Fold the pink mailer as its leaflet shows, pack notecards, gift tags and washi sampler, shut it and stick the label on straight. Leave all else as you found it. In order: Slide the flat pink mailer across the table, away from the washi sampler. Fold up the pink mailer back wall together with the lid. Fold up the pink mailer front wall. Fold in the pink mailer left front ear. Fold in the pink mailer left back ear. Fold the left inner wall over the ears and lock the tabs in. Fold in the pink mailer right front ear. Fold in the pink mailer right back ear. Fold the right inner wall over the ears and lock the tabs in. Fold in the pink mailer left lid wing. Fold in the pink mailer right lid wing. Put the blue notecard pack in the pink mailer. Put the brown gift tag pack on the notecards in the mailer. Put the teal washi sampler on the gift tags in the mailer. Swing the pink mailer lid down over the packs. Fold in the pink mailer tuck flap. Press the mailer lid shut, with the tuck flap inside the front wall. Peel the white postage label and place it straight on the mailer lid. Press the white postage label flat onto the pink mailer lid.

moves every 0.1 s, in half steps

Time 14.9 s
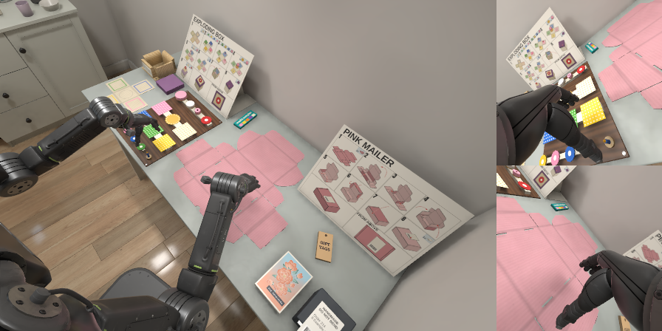C555 R505681343497600496557505582080t513490603i518589604m503590605r489590602l476588586e472652255 L420682403497600496443495418080t513510603i518411604m503410605r489410602l476412586e349651340

L500498496 B544511429
B540510434
B534509445
B525507459
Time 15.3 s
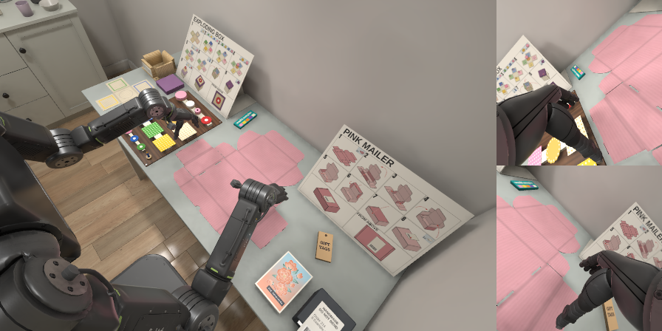C555 R525682336496600496571506570080t513490603i518589604m503590605r489590602l476588586e476652255 L453682410496600496429495430080t513510603i518411604m503410605r489410602l476412586e371651362

L496496496500500500500 B515504475
hold
hold
hold
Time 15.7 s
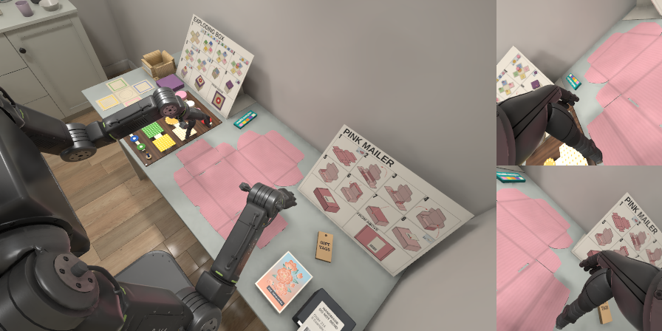C555 R529681333496600497574505567080t513490603i518589604m503590605r489590602l476588586e477652254 L460682410496600496426495433080t513510603i518411604m503410605r489410602l476412586e377651366

hold
hold
hold
hold
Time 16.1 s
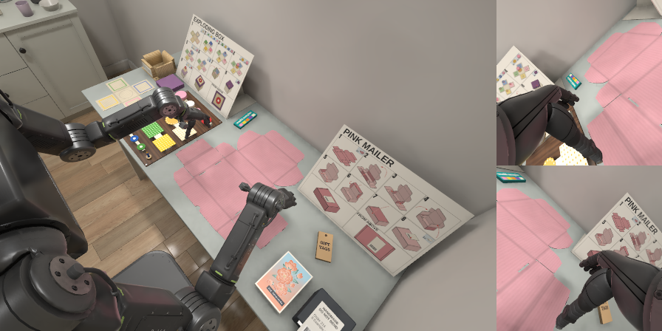C555 R530682333496600497574505567080t513490603i518589604m503590605r489590602l476588586e477652255 L460682411496600496426495433080t513510603i518411604m503410605r489410602l476412586e377651366

hold
R502534502 L502534502
R507570510 L507570510
R511602515 L513600515
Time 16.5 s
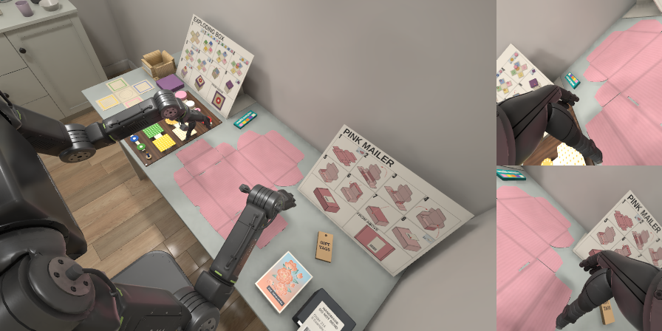C555 R530686333496600497574505567080t513490603i518589604m503590605r489590602l476588586e476652255 L461687411496600496426495433080t513510603i518411604m503410605r489410602l476412586e378652365

R513608515 L513604513
R509598509 L509594509
R504582504 L504580502
R500562500 L498562498
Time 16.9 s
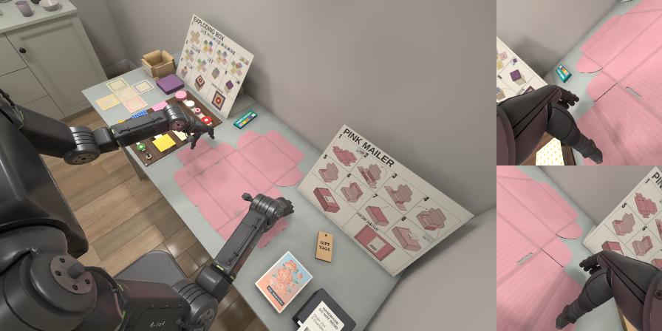C555 R532703336495600496574506567080t513490603i518589604m503590605r489590602l476588586e475652259 L463703413496600496426494433080t513510603i518411604m503410605r489410602l476412586e381652364

R496548498 L496548496
R496530498 L496530498
hold
hold
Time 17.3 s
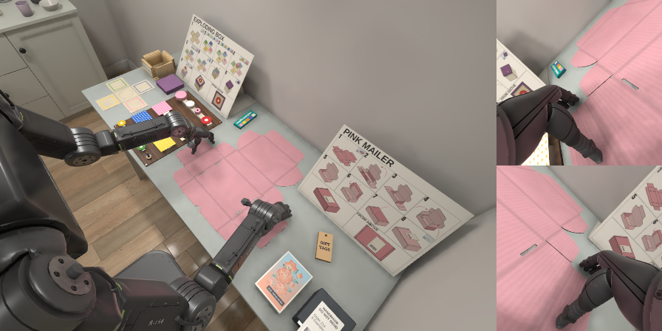C555 R532709336496600497574505567080t513490603i518589604m503590605r489590602l476588586e474653260 L462709413496600496426495433080t513510603i518411604m503411605r489410602l476412586e382652363

hold
hold
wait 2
R491500489 L489502489
R477500481500502500500 L479500481
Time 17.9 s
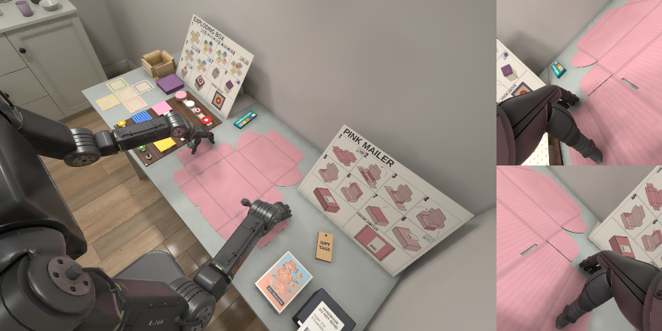C555 R531709335496600497574505567080t513490603i518589604m503590605r489590602l476588586e474653260 L462709413497600497426495433080t513510603i518411604m503410605r489410602l476412586e382652363

R458500463 L460500463
R439500446 L443500450500502502500
R424500433500502500500m500498501 L428500437m500502501
R417500425 L420500431m500502501
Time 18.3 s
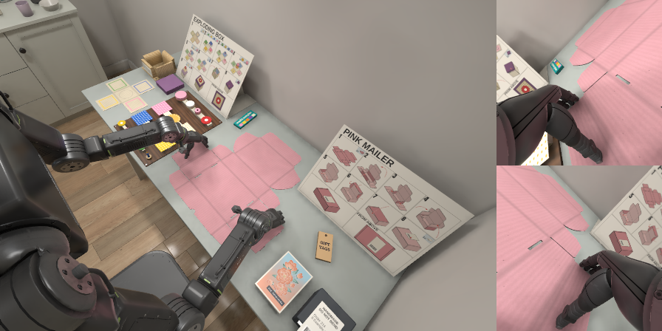C555 R523710328496600497575504566080t513490603i518590604m503591605r489590602l476588586e467656250 L455709406496600497425496434080t513510603i518410604m503409605r489410602l476412586e372655358

R413500422498502500500 L417500427498502500500m500502501
R413500422498502502500 L417502427
R418502429 L424502431498504502500m500502500
R426502435500502502500m500499500 L432502440
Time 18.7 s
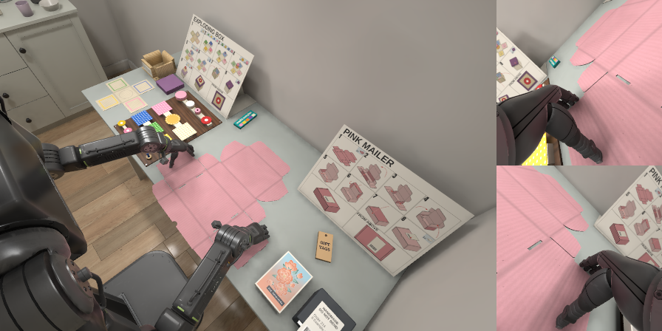C555 R509709315497600497576505565080t513490603i518589604m503590606r489590602l476588586e456657236 L442709394497600497424496435080t513510603i518410604m503409605r489410602l476412586e357656349

R441502448 L445502452m500503500
R456502461 L458500463
R473502476498502502500m500498500 L473500476
hold
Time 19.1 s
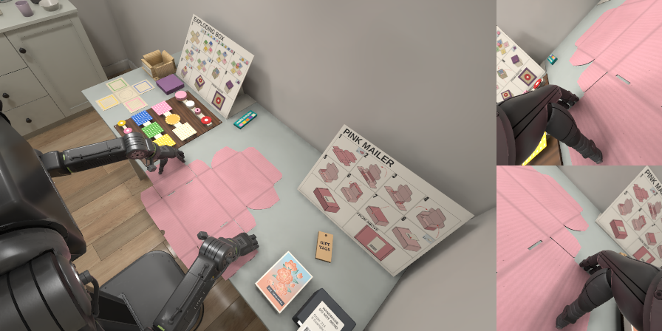C555 R501709308497600497576504565080t513490603i518590604m503591605r489590602l476588586e449656229 L434709387496600497424495435080t513510603i518410604m503410605r489410602l476412586e349655345

hold
Lm500502501
R498500498500500500500m500497500 L498502500500500500500
hold
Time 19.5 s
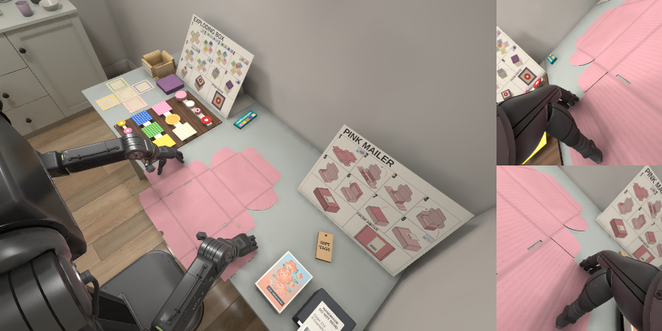C555 R501710308496600497577505564080t513490603i518590604m503590605r489590602l476588586e449656228 L434709387496600497424495435080t513510603i518411604m503411605r489410602l476412586e349655345

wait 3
Rm500499501
R498502500
hold
Lm500501500
R500502500
hold
hold
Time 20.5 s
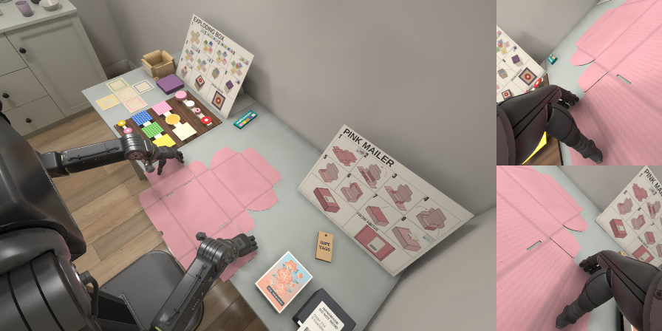C555 R501709308497600497577504564080t513490603i518589604m503588605r489590602l476588586e449656228 L434709387497600497424496435080t513510603i518411604m504410605r489410602l476412586e348655344

R486478503505500492500m500500501 L526468508498500502500
R470458504511500485500 L553438517498500504500
R445454511517498481500m500501500 L586428528496500504500
R427470511517494481500 L606442529496500506500m500499500
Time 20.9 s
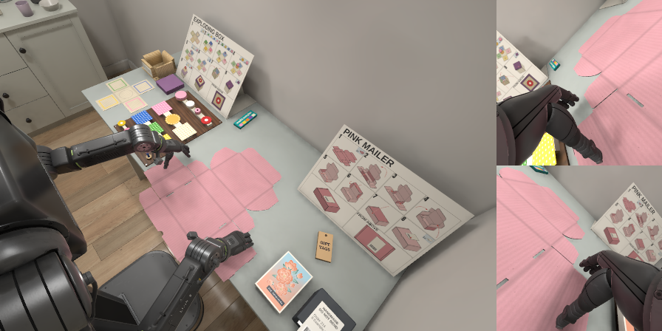C555 R496704309504600503576495564080t513490603i518589604m503589606r489590602l476588586e443655226 L443701390495600496424493435080t513510603i518411604m504412605r489410602l476412586e355656348

R413488514515490483500 L621462526496500506500
R409494516513488487500e427486481 L627474522496500506500
R407498516511488489500e433484484 L629482524496500506500e631480550
R407498516511486491500e449482481 L626488530494500506500e626460570
